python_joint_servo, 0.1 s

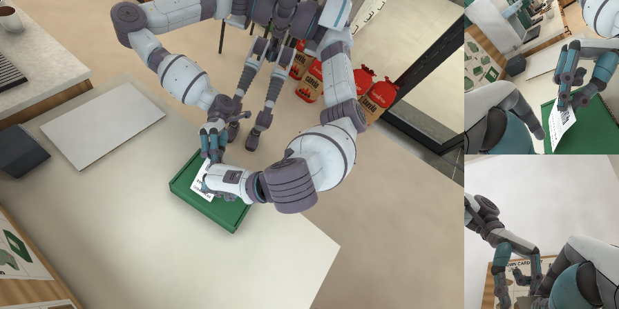R joints 123 39 -102 115 -27 -74 137, 859 -6 155, 85 41 -32, 48 -35 81, 0, tips 22 49 152, 25 65 155, 9 56 79. L joints 121 17 -54 51 95 -92 -55, 930 37 157, 0 -1 -100, -1 100 -1, 12, tips 21 -35 153, 23 -81 155, 9 -54 93. Torso joints 268. Base. Camera 1159 53 740, -52 -4 -85, -33 93 16
right.servo_j([2.138, 0.685, -1.781, 2.015, -0.470, -1.296, 2.391])
right.gripper.move(0.000)
right.move_thumb(0.022, 0.049, 0.152)
right.move_index(0.025, 0.065, 0.155)
right.move_middle(0.009, 0.056, 0.079)
left.servo_j([2.107, 0.290, -0.945, 0.898, 1.666, -1.600, -0.961])
left.gripper.move(0.012)
left.move_thumb(0.021, -0.035, 0.153)
left.move_index(0.023, -0.081, 0.155)
left.move_middle(0.009, -0.054, 0.093)
torso.move(0.268)
base.move(0.000, 0.000, 0.000)

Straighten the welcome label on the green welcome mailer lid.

right.servo_j([2.130, 0.687, -1.775, 2.026, -0.405, -1.290, 2.385])
right.move_thumb(0.024, 0.056, 0.150)
right.move_index(0.026, 0.059, 0.153)
right.move_middle(0.009, 0.055, 0.079)
left.servo_j([2.084, 0.267, -0.955, 0.943, 1.654, -1.562, -0.913])
left.move_index(0.023, -0.082, 0.155)
torso.move(0.269)
